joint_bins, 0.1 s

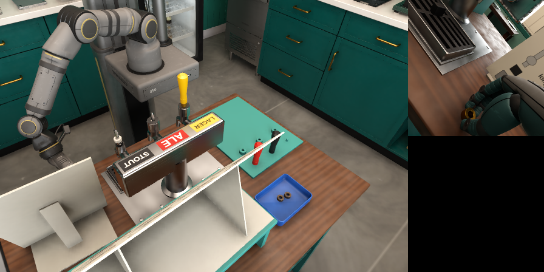R joints 70 62 -3 76 54 50 -120, 317 -426 13, 0 0 -100, 99 17 0, 12, tips 12 25 105, 21 50 106, 5 49 105. Torso joints 553. Base. Camera 968 -458 747, -54 46 -71, 63 77 2

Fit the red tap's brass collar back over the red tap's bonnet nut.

128 128 128 128 128 128 128 0 128 128 128 128 128 128 128 128 128 128 128 128 128
